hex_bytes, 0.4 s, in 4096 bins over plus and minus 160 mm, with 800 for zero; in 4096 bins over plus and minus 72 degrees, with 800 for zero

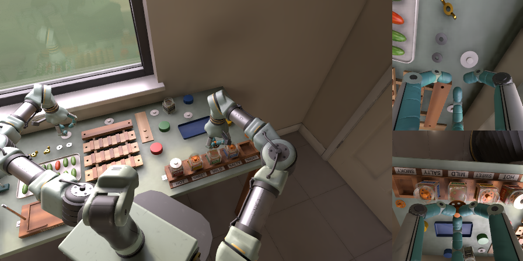R 86 784 591, 0 100 0, -99 0 10, 8, tips 0 -13 132, 10 5 132, -10 6 132. L -628 856 729, -2 100 6, -94 -3 34, 25, tips 0 20 133, 18 -10 133, -18 -10 133. Base. Camera 929, 1 76 65, 100 -1 0

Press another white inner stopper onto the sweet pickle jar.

800800800800800800FFF8008008008008008008008008007E792B8DC7FE7FD778D26800800800800800800800800800800800800
